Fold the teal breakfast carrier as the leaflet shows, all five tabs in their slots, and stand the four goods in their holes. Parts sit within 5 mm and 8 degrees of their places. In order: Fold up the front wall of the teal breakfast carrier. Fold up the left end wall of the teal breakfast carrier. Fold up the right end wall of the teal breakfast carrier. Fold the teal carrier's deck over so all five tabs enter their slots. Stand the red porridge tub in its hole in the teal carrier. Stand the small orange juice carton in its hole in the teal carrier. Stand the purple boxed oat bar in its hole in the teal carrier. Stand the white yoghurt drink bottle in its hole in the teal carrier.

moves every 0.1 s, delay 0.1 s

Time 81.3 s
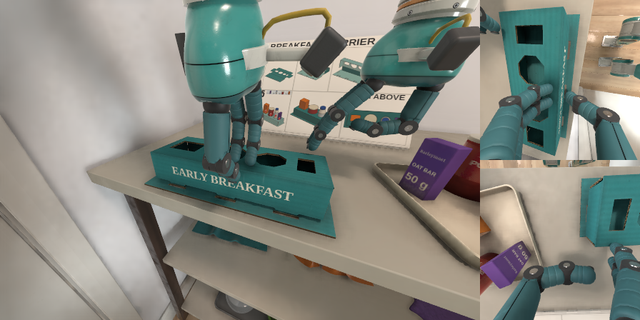C528 R553521304500600500406500534037t500528605i512582643m488582643e611456257 L502521293507598520467521408018t500516646i512481647m488481647e450412303 E520528

R500504499 Li500500499
R501506499
R501506499 Lm500501500
R501505500 Li500500501
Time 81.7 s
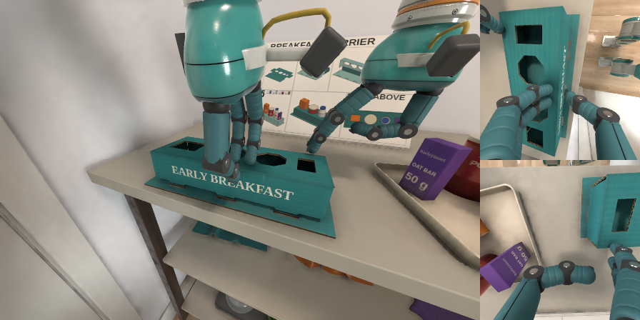C528 R553523303500600500406500534037t500528605i512582643m488582643e611457257 L502521293507598520467521408018t500516646i512481646m488480647e450412303 E520528

R501505500
R500504499i500498501 Li500500501
R499503497i500497502
R499503497i500495503 Li500500501
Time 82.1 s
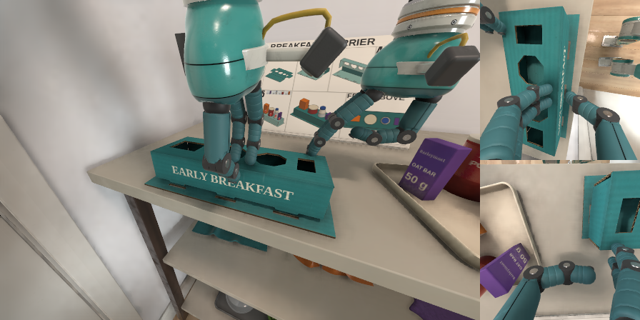C528 R553524303499600500406499534037t500528605i512583642m488582643e612458256 L502521293507598520467521408018t500516646i512481646m488481647e450412303 E520528

R499503496i500494503 Li500499501
R499503496i500492504 Li500498501
Ri500492504
Ri500491504 Li500498500
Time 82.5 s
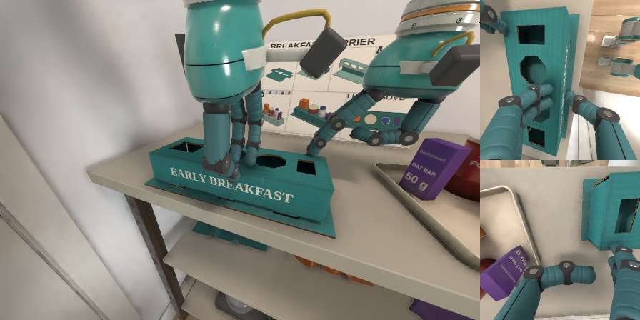C528 R553524302498600501406498535037t500528605i512582643m488582643e612458256 L502522293507598520467521408018t500516646i512481647m488481647e450412303 E520528

hold
Ri500491503 Li500499499
hold
Ri500492503 L500501500i500500499
Ri500493503 L500502500i500501500m500499501
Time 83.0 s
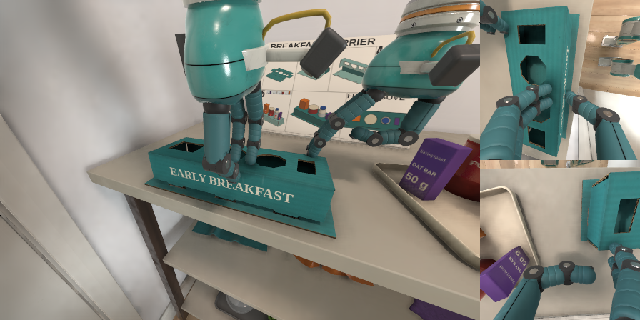C528 R552524302498600501406498535036t500528605i512581643m488582643e612458256 L502522293507598520467521408019t500516646i512479646m488481646e450412303 E520528

Ri500493504 L500503500m500498500
L500504500
Ri500493504 L500505500m500497500
Ri500493504 L500505500i500500501m500499501
